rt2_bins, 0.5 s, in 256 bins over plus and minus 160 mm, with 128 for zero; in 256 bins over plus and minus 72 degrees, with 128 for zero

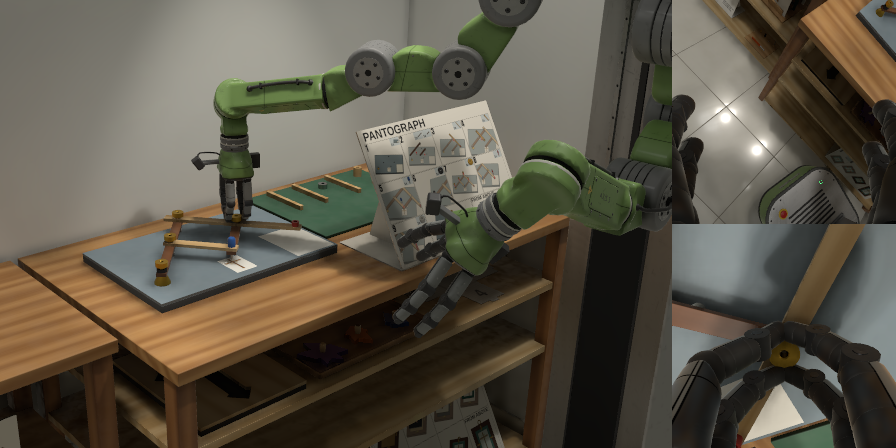R 473 -577 70, 0 0 -100, -17 -98 0, 0, tips 19 -4 146, 18 5 146, -18 5 146, -18 -5 145. L 523 192 253, 41 -55 -73, -52 -80 31, 126, tips 18 74 147, 18 -74 147, -18 -74 147, -18 74 147. Base. Camera 1173 1157 809, -44 -81 -38, -88 47 2

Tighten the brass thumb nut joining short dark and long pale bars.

0 128 127 128 128 128 45 255 128 128 128 128 128 128 128 128 128 128 128 129 128 128 128 128 128 128 0 128 128 128 128 128 128 128 128 128 128 128 128 128 128 128
